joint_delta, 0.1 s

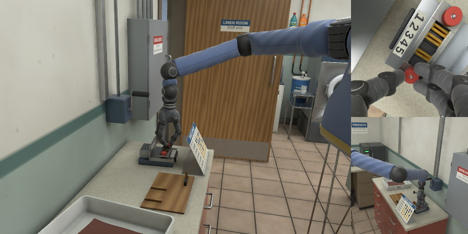R joints 77 70 -95 93 -72 -6 92, 680 -613 84, 1 0 -100, 94 35 1, 13, tips 0 -18 176, 15 17 177, -15 17 178. Torso joints 906. Camera 676 745 650, -2 -95 -30, -100 1 3

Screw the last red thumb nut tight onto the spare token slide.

R486499520500493494745488t500510496i500494498m500490496
